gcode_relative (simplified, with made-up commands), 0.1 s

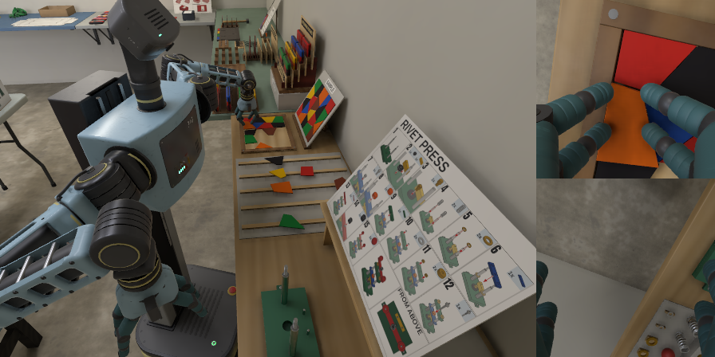R 249 -402 229, 0 0 -100, 73 68 0, 112, tips 19 -66 131, 19 66 131, -19 66 131, -19 -66 131. L 77 655 32, -13 21 -97, 86 51 0, 19, tips 18 18 130, 19 -17 130, -19 -19 131, -19 21 131. Base. Camera 486 -607 747, -18 75 -63, 97 23 0

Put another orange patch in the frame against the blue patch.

T2 G91 G1 X0.0 Y0.0 Z0.0 A0.0 B0.0 C0.0 S20.0
T2 M100 (thumb) 0.0 1.6 0.5
T2 M100 (index) 0.0 -1.6 0.6
T2 M100 (middle) 0.0 -2.1 1.1
T2 M100 (ring) 0.0 1.1 0.6
